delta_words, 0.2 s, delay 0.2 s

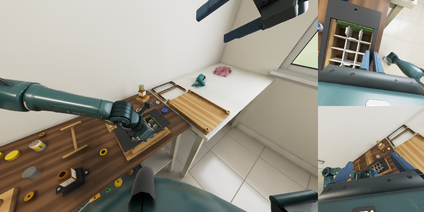R 136 22 306, -57 52 64, 82 40 41, 110. L -42 414 282, 34 90 26, 61 1 -79, 11. Base. Camera 501, 0 66 75, 100 0 0

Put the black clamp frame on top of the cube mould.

R right 0 L left 1 down 9 tipaway 0 close 11
